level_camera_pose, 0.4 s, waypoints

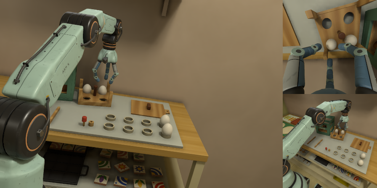R -110 378 1137, 0 100 1, -86 0 52, 51, tips 0 -34 147, 29 17 147, -29 17 147. Base. Camera 488, 6 35 94, 98 -18 0
R472594534500600501414500552051t500500500i500500500m500500500 B500500500

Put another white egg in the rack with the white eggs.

R506592511499600501405499533051
